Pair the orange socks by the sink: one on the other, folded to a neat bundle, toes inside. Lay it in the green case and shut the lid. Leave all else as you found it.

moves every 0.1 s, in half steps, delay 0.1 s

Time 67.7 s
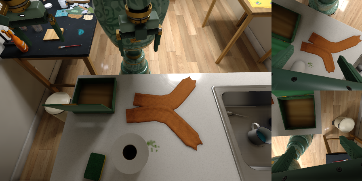C560 R413583352499600500401499484110e382501411 L501587340500600500599500516110e565526374

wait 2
R496498501500502498500
R490496499497504494500
R486494500495506491500
R482494498494508489500e465528525 L500498502
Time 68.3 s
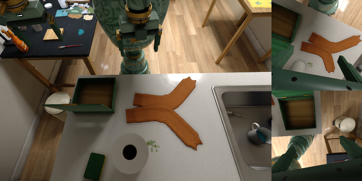C560 R412583351501600499401501486110e380502413 L501587340500600500599500516110e565526374

R478494499494510485500e457540526
R475496497495512480500e452550531
R479500497495510476500e451560529
R483504496494508475500e451570525
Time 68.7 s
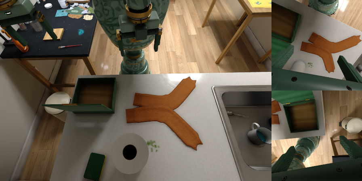C560 R407582351513599494401513493110e371511419 L501587340500600500599500516110e565526374

R489508493494506473500e450580519
R501514490494504471500e453590509
R512520486496498470500e459596494
R526520482498492470500e467598478
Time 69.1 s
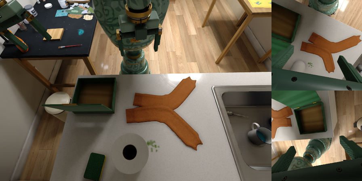C560 R405584350534593489406534497110e360528423 L501587340500600500599500516110e565526374

R541518476498486472500e476598459
R557516472496482474500e486594445
R571512472495476478500e496584430
R579506473496470484500
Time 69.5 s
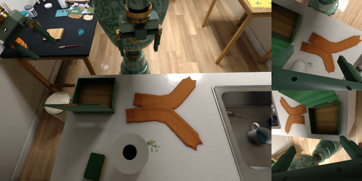C560 R414588344555583492417554487110e355550415 L501587340500600500599500516110e565526374

R583504474493462493500e521550406 Le500500500
R586504476490456501500e531534401
R582500479485450508500e542508397
R576500483480446517500e549492402
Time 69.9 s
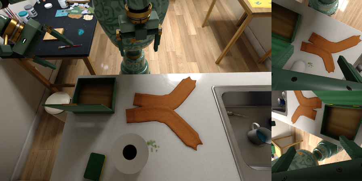C560 R432590338560580505427557462110e360562394 L501587340500600500599500516110e565526374

R567500485477444523500e554478410
R556498484476444528500e563464415
R544496484476448532500e561456429
R534492481474454534500e559448443 Le502500500
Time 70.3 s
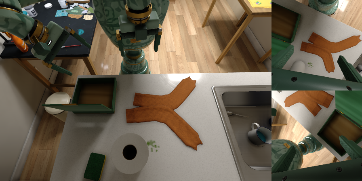C560 R447590334542590514444538426110e372557374 L501587340500600500599500516110e565526374

R524488481476458532500e553446458
R516486482480464529500e550450467
R510486484483472526500e543456476
R506484487485478522500e536456485
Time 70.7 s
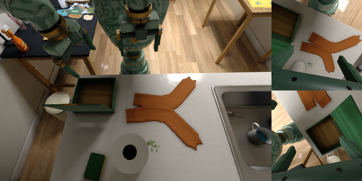C560 R453588330515599508466512407110e384546364 L501587340500600500599500516110e565526374

R505486489488484518500
R501490494493490511500
R499496496
hold
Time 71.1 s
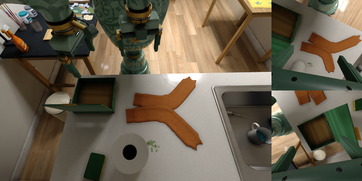C560 R454585327501600500478500402110e390539361 L501587340500600500599500516110e565526374

R500500502500500500500
hold
hold
hold
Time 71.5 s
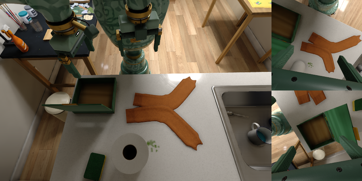C560 R454585327500600500478500402110e390539361 L501587340500600500599500516110e565526374

hold
B503506494
B509516484
B515526475
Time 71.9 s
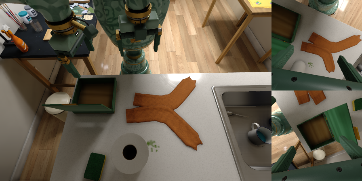C560 R453585327501600500477500403110e391539361 L500587340500600500599500515110e565526373

R510498497500500502500 B520533468
B522536465
R500500500 B521535465
B518530470
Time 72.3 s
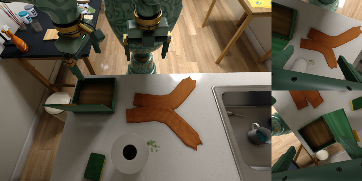C560 R459585324500600500467500405110e399539364 L507587332500600500600500505110e573526361

B513522477
B507512487
hold
L495498505
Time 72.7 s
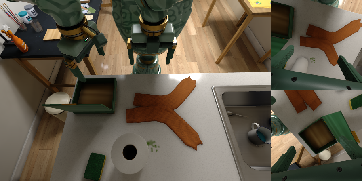C560 R461585323500600500462500408110e404539367 L510587328500600500600500499110e578526351

hold
hold
hold
hold
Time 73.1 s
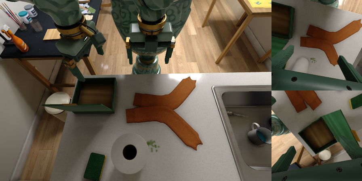C560 R460585323500600500462500408110e404539367 L509587328500600500600500499110e578526351

hold
hold
R500504500 L500504500
R502514500e500512498 L502514500e500514498
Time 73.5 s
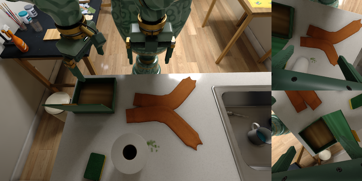C560 R460585323500600500462500408110e404539367 L509587328500600500600500499110e578526351

R500530500e500524498 L500530500e501528496
R500542500e497536496 L500542500e501538494
R500550500e497542494 L500550500e501544492
R500552500e495546495 L500552500e503548490
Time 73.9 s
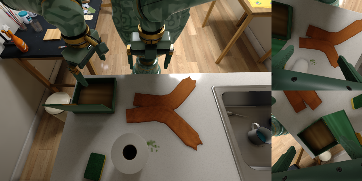C560 R460593323500600500462500408110e403544367 L509595328500600500600500499110e578532350

R500546500e497544494 L500546500e503546490
R500544502e497542494 L500544502e503542490
R500536502e497536494 L500536502e503536492
R500532502e497532494 L500532500e501534494
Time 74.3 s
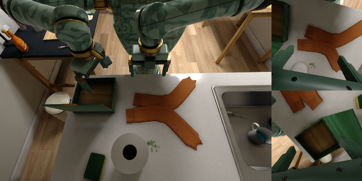C560 R460604323500600500462500408110e402554365 L509606328500600500600500499110e578542347

R500536502e497536494 L500536502e501538492
R500540500e497540494 L500540502e503540490
R500534502e497536494 L500534502e503536492
R501520504e497526496 L500520502e503526495
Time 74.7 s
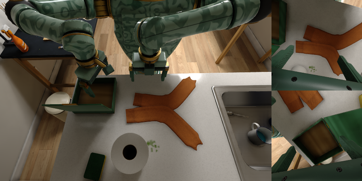C560 R460612323500600500462500408110e402562364 L509614328500600500600500499110e579550345

hold
R500498502 L501498504
hold
hold
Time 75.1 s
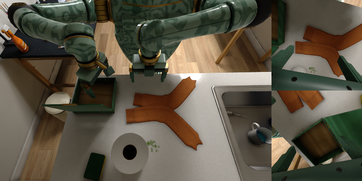C560 R460614323500600500462500408110e401565364 L509615328500600500600500499110e579553345

hold
R520514497502500500489 L530514472500478500489
R540526495502500500479 L557526448502458498479
R549532491502498500500 L570532438502452498500
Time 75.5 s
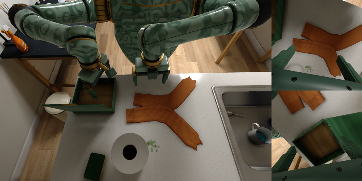C560 R463616323500600501462501408093e402566363 L513618324500600500599500510091e581554345

R547532491502498500489 L568532436502450498489
R546532494502500498500 L566530438502450498500
R546532494502500498489 L567530440500452498489
R546532494 L566530438500452498500
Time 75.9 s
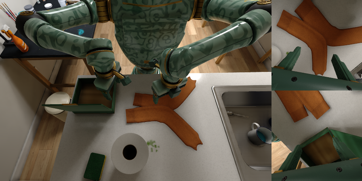C560 R474623321501600503463503407068e409568355 L528625310501600502589498546068e590559343

R546530494502498498490 L566530438502450498490
R543530492 L566530438502450498500
R541532490502498498489 L564532439500452498489
R537532487 L560534439499452496500
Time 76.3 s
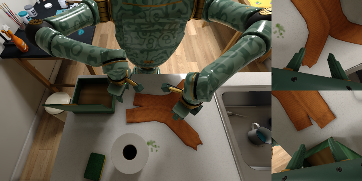C560 R483630319501600504464504407047e417572349 L543632297502600504565496576047e595565342

R534532483502500500496 L552536440502454498496
R529534474 L539538444500464498500
R524538466 L526536452500476498500
R517542461500500498500 L516536457
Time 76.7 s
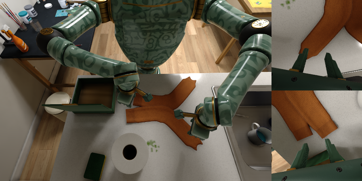C560 R491638314501600506464506407042e425577344 L554640284502600506538494592042e594572340

R512544454 L509536460498498500500
R507546445 L503538461
R503542445 L501536465
R499526466 L499522480
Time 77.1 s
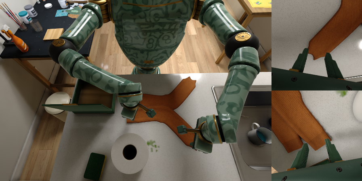C560 R493648303502600506464507407042e432584341 L556649275502600506535494593042e586580337

L497506494
hold
hold
hold
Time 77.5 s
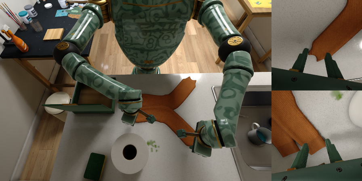C560 R493650300502600506464506407042e434587340 L556650273502600506536494593042e582584337

hold
R500512502 L500512502
R505536503 L503536506
R506554501500498500500 L505554507
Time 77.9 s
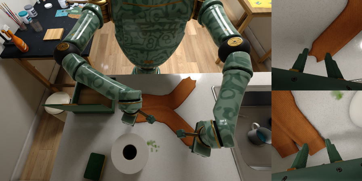C560 R493653300502600506464506407042e434588340 L556653274502600505536494593042e582584337

R504554501 L505554505500498500500
R502544502 L503544504
R502534502 L500532502
R500522502 L500520502
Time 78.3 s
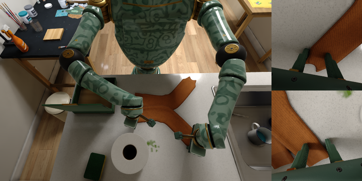C560 R494664300502600506465506407042e436595340 L557663274502600506535494593042e582590337

L500512502
R500510502 L500508500
R500508502 L500506500
R500504502504500497460 L500506502504500499460
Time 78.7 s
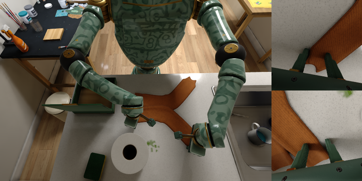C560 R494664300501600504465505407042e436595340 L557663274502600505535495594042e582591337

R500504502506500497460 L500504500504500499460
R500502500504500497467 L500504500504500497460
R498502500502500500500 L500504502502502498494
L500504502
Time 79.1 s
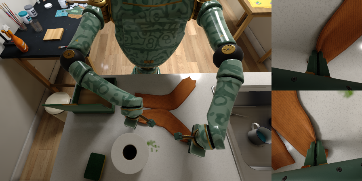C560 R494664301503600506465507407003e436596340 L557663274503600506535493593004e580591336

hold
L500502502
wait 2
R498474500 L500474502500498502500
R500444500496498501500 L501444504
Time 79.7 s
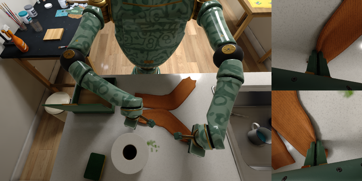C560 R494664301503600507465508407003e436596340 L557663274503600506536493593004e581591336

R506424499492494501500 L505422509496496501500
R510418499490490501500 L512418516492490501500
R517414494488486500500 L521414521490484501500
R523416489486482500500 L528416524488482502500
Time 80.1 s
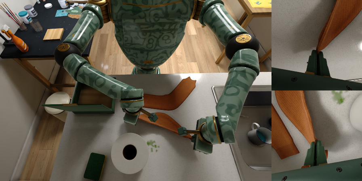C560 R495649300502600502469503405003e435587340 L558649276502600503531496595004e589580338

R532424485486480500500 L535424532488482500500
R540438480484480500500 L541436537488480500500
R534460481480480501500 L536458529486478502500
R526480484478478501500 L527478521486476502500
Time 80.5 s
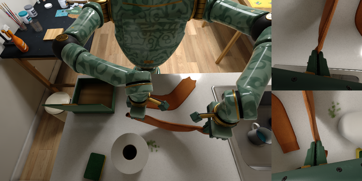C560 R502633296503600492483492402003e439579340 L565632282502600493518506598004e605568345

R520490485476476499500 L523488519486476500500
R518492485476476499500 L525490519484476500500
R520492485478478501500 L527494521484476500500
R524494485478478501500 L529496522484478500500
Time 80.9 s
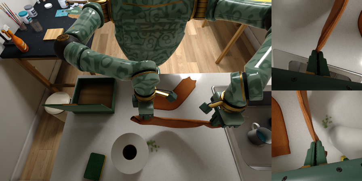C560 R507629293505597475500475403003e440579339 L571628286503598482499518598004e616565352

R526496484476478499500 L531498522484478500500
R526498484476478499500 L533498522484476500500
R526498484476476501500 L534500524484476500500
R526498486478478501500 L532502524486478500500
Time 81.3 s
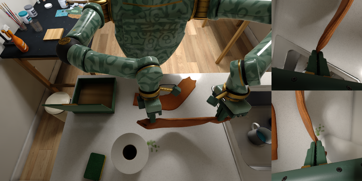C560 R512629289510591460516459410003e440582339 L578628291507595470482531593004e625565358

R517498492486486500500 L518500514492486501500
R506498497 L505498505
hold
hold
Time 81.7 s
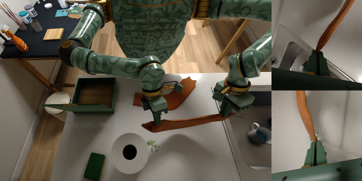C560 R516628287515587452526450418003e441585339 L582628294510593465472537589004e630566362

hold
hold
hold
B499500500
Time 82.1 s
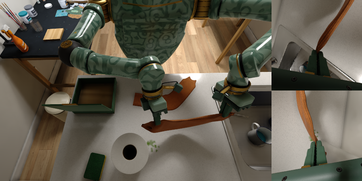C560 R516628287515587452526450417003e441585339 L582628294510593465472537589004e630566362

B491500500
B476500500
B462500501
B452500501
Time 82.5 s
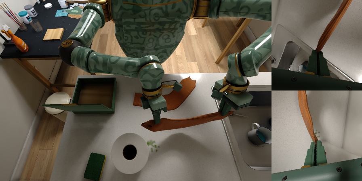C560 R516629290515587453526451417003e441585344 L582629298510593465472536589004e630566367

B448500501
L500500500498500500500 B451500501
B462500501
B476500500
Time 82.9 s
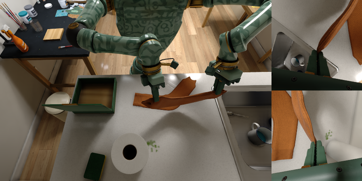C560 R517628314515586452526450418003e441585365 L583628321510593464472537589004e630566389

hold
hold
hold
hold
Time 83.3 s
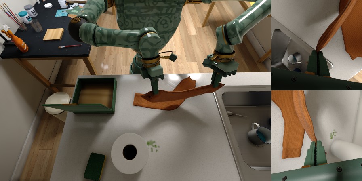C560 R517629319515587452526450417003e441585371 L583628327510593464472537588004e630566395

hold
hold
hold
hold
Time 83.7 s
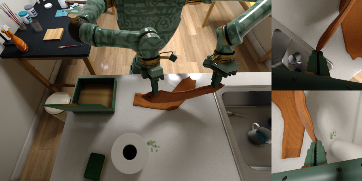C560 R517628319515587452526450417003e441585371 L583628327510593464472537588004e630566395

hold
hold
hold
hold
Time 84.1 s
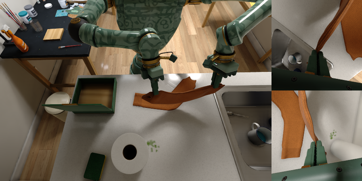C560 R517628319515587452526450417003e441585371 L583628327510593464472537589004e630566395

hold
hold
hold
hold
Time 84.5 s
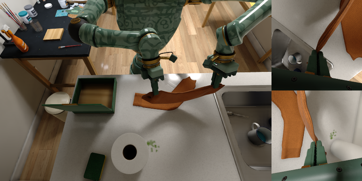C560 R517628319515587452526450417003e441585371 L583628327510593464472537589004e630566395

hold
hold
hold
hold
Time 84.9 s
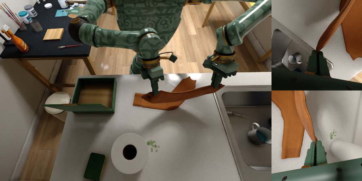C560 R517628319515587452526450417003e441585371 L583628327510593464472537589004e630566395

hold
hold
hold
R488502487 L490502499
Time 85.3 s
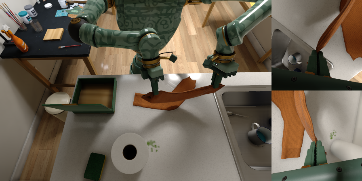C560 R517628319515587452526450417003e441585371 L583628327510593464472537589004e630566395

R476506473 L481506497500500498500
R471510468500502500500 L479510497
R474516473 L482514500500502498500
R483532494498500498500 L486532514496502499500
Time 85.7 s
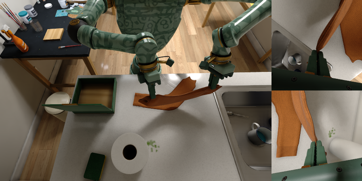C560 R513630314514587452526450417003e440586371 L580629326511593464472537589004e628566393

R488550516496500499500 L486552528494500499500
R490556528494500499500 L484556543494500499500
R490552530494500499500 L483552555494500499500
R490548534496500499500 L484548559492500499500
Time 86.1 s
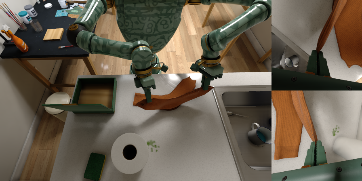C560 R509640316515585450525448418003e435593372 L576639331512591461474541587004e628570392

R489548536496500499500 L484548559492500497500
R489546538 L486546556494500497500
R487542540498500498500 L485542551496500499500
R487538538496500499500 L486538548496500499500
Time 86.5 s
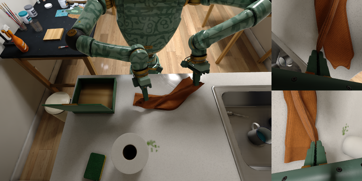C560 R507651323516584448524445420003e430599375 L573650344513589455475547585004e629574391

R490532534 L488532542496500499500
R492524529498500500500 L490526534
R493518525498500500517 L493518525498500498517
R496510515 L496508515
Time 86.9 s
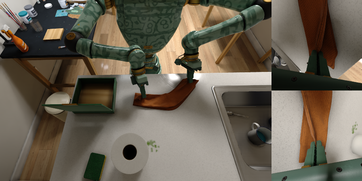C560 R505658331517582446524443421003e426604377 L570657353514587453475549583004e627578389

hold
hold
L500500500
hold
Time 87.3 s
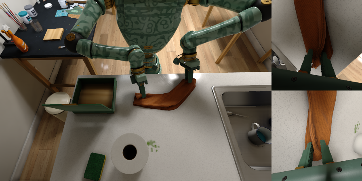C560 R504659333517582445524443422020e425605377 L570659355514587452475550583021e626579388

hold
R499498504502500500503 L499498506500500500503
R491496525513500504500 L493496525508500503500
R484494547525500509505 L488494546517500506500
R483492555532500510500 L485492553519500505500
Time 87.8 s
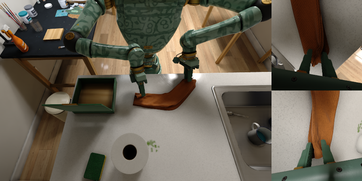C560 R503659336515586451525449418026e425604377 L568658358513589456475546585024e627579388

R485486551530500510500 L485488551519496507514e503486504
R483458535521502507500 L492470533516478510500e505482507
R482428519514504502500 L500452516510460511512
R483408508508504501500 L504446501504452514500
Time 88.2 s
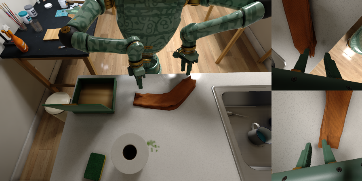C560 R499652345510594467526466410026e424596376 L566653367511594469462533586049e628576389

R484402502506506501504 L507452495504448514500
R482404500506506501500 L509468493504446514500
R476410499506506501500 L509482493504446512500
R461428497508508501500 L507490495504448512500
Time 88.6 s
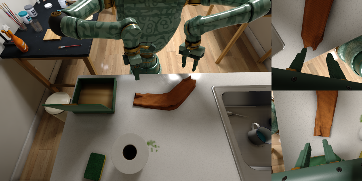C560 R496631345508595471522470407030e421582378 L568644366512596476428525565050e630574392

R445446495510510501500 L507494493502448514500
R426468492512512502500 L507496493504446514500
R412486490512514502500 L507498491504448512500
R404496489512514502500 L507500491504448512500
